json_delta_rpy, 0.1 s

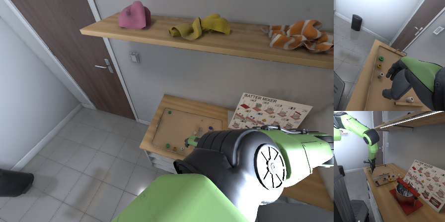R 193 -338 90, 0 0 -100, 97 23 0, 34, tips 15 22 124, 24 71 126, 6 72 125, -10 40 66. Base. Head -41 53. Camera 107 -49 824, 46 -40 -80, -65 -76 0

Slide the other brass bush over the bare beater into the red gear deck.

{"base": {"forward": 0.0, "left": 0.0, "turn_left": 2.7}}
